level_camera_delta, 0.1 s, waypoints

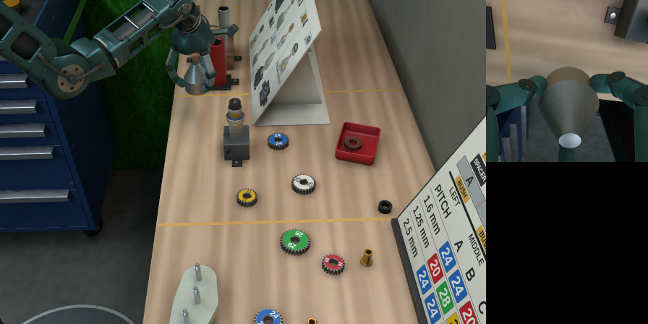R -128 728 1062, 0 100 0, -36 0 -93, 52, tips 0 -32 151, 31 18 152, -30 17 152. Base. Camera 858, -2 68 73, 100 3 0

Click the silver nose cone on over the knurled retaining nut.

R520460480500502500486t500535482i457475471m543476471 B500500501
